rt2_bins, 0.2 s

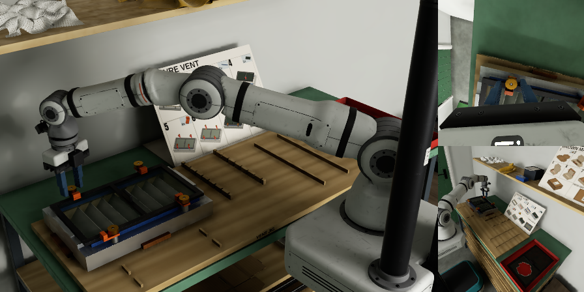R 690 417 102, 0 0 -100, 26 -96 0, 40. Camera -490 947 886, 66 -58 -48, -66 -75 -1

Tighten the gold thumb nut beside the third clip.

0 131 130 128 128 128 192 162
